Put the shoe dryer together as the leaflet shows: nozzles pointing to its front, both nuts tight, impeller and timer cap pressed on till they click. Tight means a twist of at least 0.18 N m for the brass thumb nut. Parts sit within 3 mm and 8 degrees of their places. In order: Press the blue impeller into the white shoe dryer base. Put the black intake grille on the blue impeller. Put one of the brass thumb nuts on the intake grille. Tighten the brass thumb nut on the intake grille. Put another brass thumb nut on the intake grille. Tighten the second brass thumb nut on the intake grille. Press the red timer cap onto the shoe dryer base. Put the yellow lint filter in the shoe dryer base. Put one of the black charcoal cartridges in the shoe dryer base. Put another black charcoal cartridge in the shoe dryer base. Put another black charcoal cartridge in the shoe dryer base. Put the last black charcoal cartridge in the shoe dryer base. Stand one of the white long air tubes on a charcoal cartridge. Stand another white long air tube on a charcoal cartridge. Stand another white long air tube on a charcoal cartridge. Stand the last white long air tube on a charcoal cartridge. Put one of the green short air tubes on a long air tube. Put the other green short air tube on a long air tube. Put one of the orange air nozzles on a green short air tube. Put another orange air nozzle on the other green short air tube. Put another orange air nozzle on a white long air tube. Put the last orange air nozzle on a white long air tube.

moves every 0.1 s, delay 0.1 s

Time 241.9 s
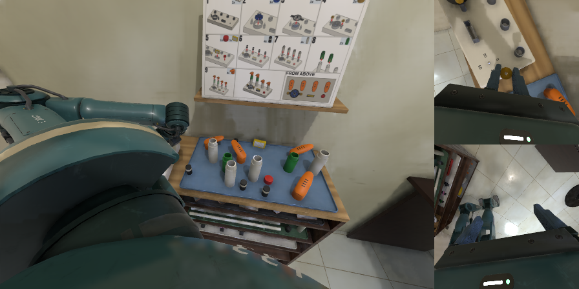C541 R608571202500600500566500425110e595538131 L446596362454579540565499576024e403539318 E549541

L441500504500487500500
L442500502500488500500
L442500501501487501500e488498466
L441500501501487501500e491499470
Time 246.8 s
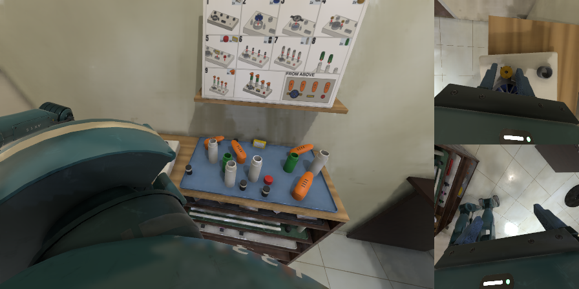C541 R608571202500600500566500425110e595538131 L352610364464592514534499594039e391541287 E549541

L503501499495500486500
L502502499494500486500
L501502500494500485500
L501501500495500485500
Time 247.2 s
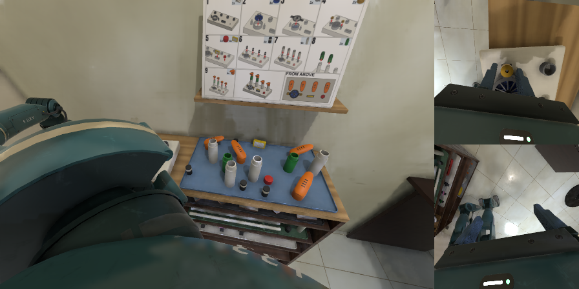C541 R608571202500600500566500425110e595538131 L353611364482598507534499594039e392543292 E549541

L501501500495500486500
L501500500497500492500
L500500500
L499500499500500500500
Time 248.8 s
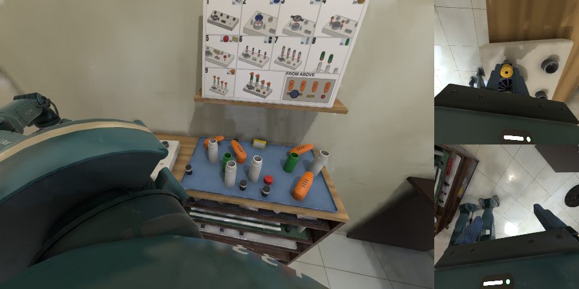C541 R608571202500600500566500425110e595538131 L353611364501600501539499592024e395545302 E549541

L501500500500553500500e500504499
L501500500500556500500
L501500500500556500500
L500500500500555500500
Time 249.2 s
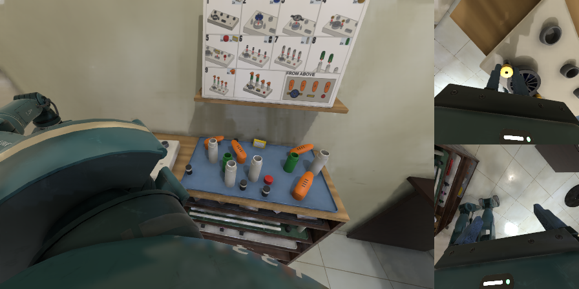C541 R608571202500600500566500425110e595538131 L353610364500600501591499542024e395546302 E549541

L500500500500556500500
L500500500500556500500
L501500500500556499500e501503499
L501500500500555499500
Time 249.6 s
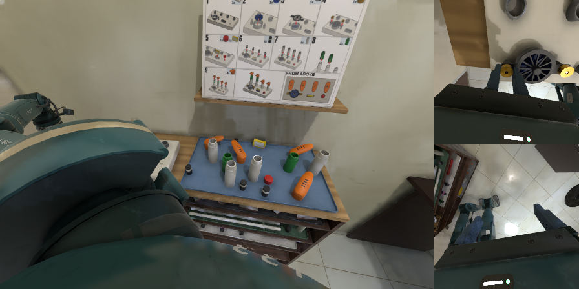C541 R608571202500600500566500425110e595538131 L353611364500600501593500463024e395545302 E549541

L501500500500554500500
L500500500500555500500
L500500500500555499500
L500500500500556499500e501503501
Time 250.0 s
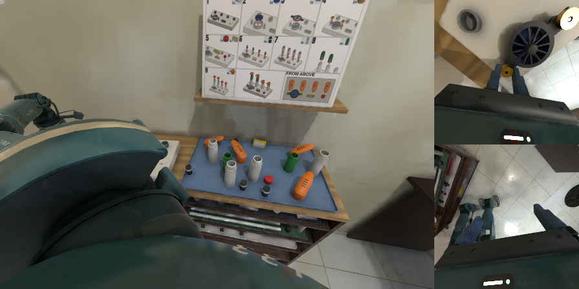C541 R608571202500600500566500425110e595538131 L353611364500600501539501408024e395546302 E549541

L500500500500555500500
L500500500500555500500
L500500500500555500500
L500500500500551500500
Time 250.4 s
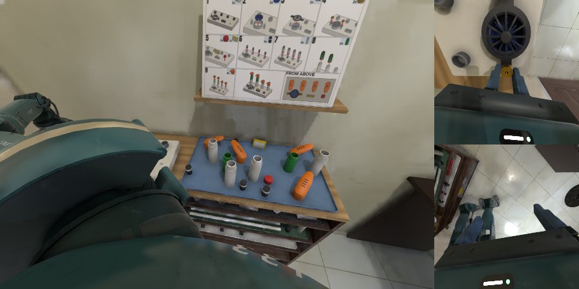C541 R608571202500600500566500425110e595538131 L353611364500600501461501408024e395546302 E549541

L500500500500534500500
hold
hold
hold
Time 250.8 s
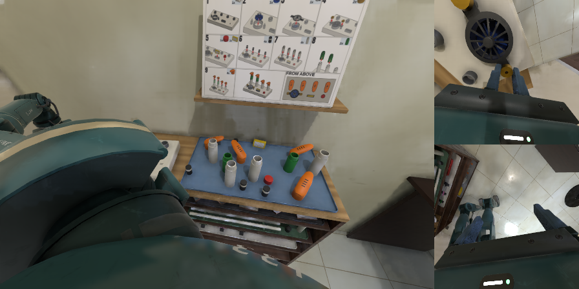C541 R608571202500600500566500425110e595538131 L353611364500600501429501430024e395546302 E549541

L500500500500500500515
L500500500500500500510
hold
hold
L500500500500488500500e500504500
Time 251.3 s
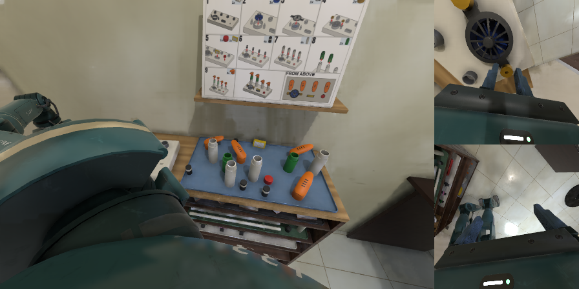C541 R608571202500600500566500425110e595538131 L353611364500600501429501430034e395546302 E549541

L500500500500466500500
L500500500500449500500
L500500500500444500500
L500500500500444500500
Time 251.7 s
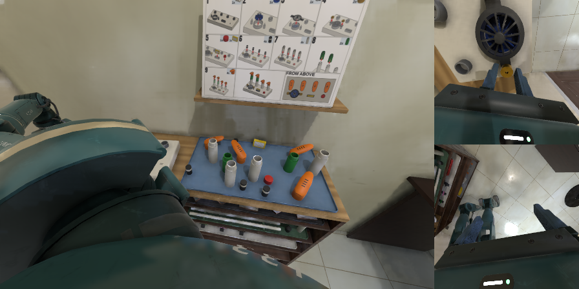C541 R608571202500600500566500425110e595538131 L353611364500600501473501404034e395546302 E549541

L500500500500443500500e500502500
L500500500500443500500
L500500500500443500500
L500500500500443500500
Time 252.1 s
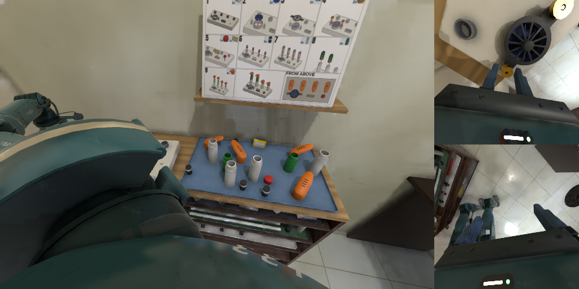C541 R608571202500600500566500425110e595538131 L353611364501600501552500415034e395546302 E549541

L501499500500444500500
L500500500500444500500e500502499
L500500500500443500500
L500500500500444500500
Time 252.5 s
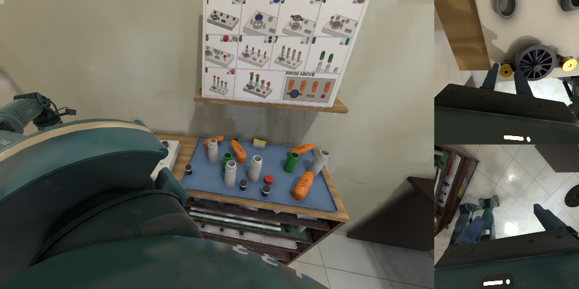C541 R608571202500600500566500425110e595538131 L353611364501600501598499480034e395546302 E549541

L500500500500444500500
L500500500500443500500
L500500500500444500500e499502501
L500500500499443500500
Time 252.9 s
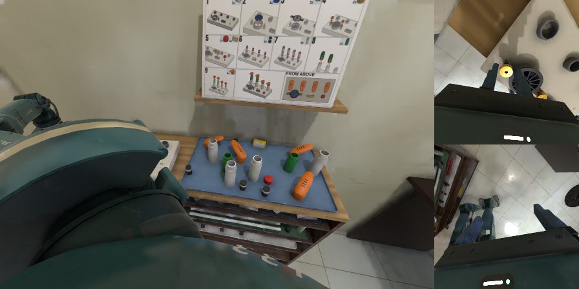C541 R608571202500600500566500425110e595538131 L353611364501600501587499549034e395545302 E549541

L500500500500444500500
L500500500500443500500
L500500500500443500500e500500500
L500500500499444500500
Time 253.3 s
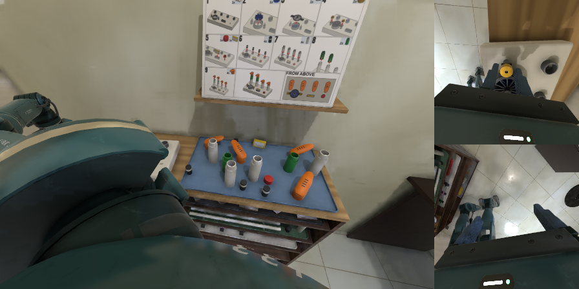C541 R608571202500600500566500425110e595538131 L353610364501600501513499599034e395545302 E549541

L500500500500444500500
L500500500500443500500e500501499
L500500500500443500500
L500500500500442500500
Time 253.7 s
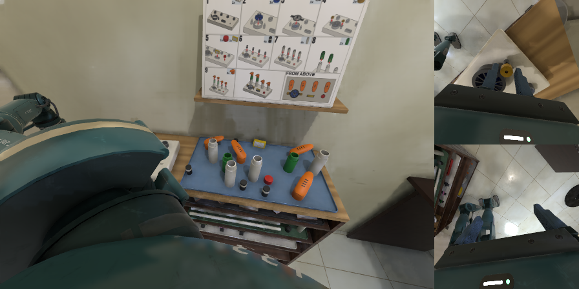C541 R608571202500600500566500425110e595538131 L353611364501600501436499577034e395546302 E549541

L500500500499444500500
L500500500499443500500
L500500500500444500500e500501499
L500500500500456500500
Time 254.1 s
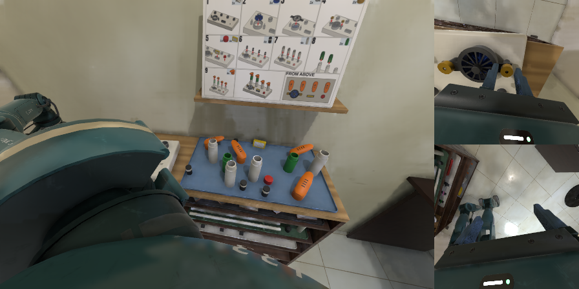C541 R608571202500600500566500425110e595538131 L353611364500600501401500515034e395545302 E549541

L500500500500477500500
L500500500500494500500
hold
L500500500500500500480
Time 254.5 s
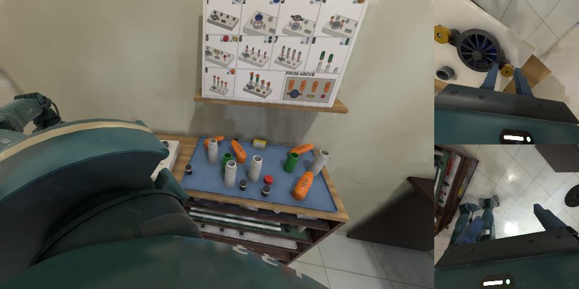C541 R608571202500600500566500425110e595538131 L353611364500600501403501475034e395545302 E549541

hold
L500500500
hold
L500500500500512500500
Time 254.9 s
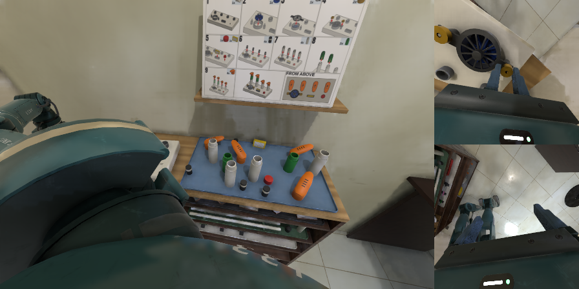C541 R608571202500600500566500425110e595538131 L353611364500600501403501475024e395545302 E549541

L500500500500534500500
L500500500500551500500
L500500500500556500500e500503499
L500500500500557500500
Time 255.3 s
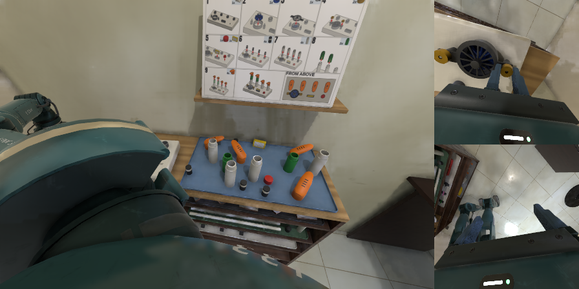C541 R608571202500600500566500425110e595538131 L353611364500600501404500527024e395545302 E549541

L500500500500556499500
L500500500500557500500
L500500500500557500500
L500500500500557500500e500503500
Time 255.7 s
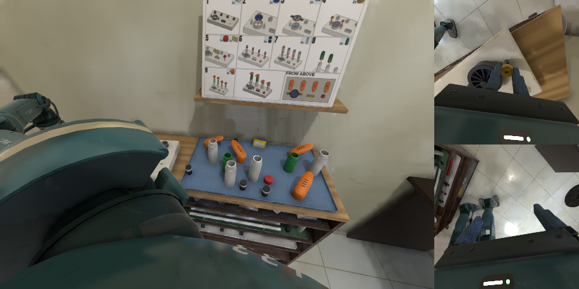C541 R608571202500600500566500425110e595538131 L353611364501600501445500584024e395545302 E549541

L500500500500558500500
L500500500500557500500
L500500500500556500500
L500500500500557500500
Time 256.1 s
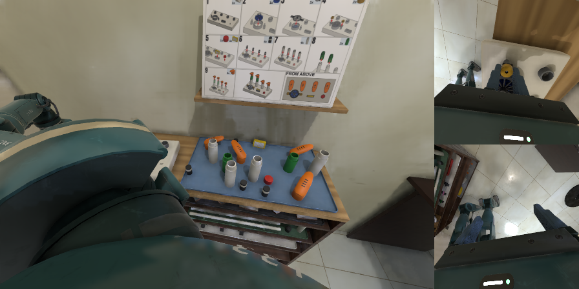C541 R608571202500600500566500425110e595538131 L353611364500600501524499597024e395546302 E549541

L500500501500558500500e500503501
L500500501501558499500
L500500501501556499500
L500500501500557500500
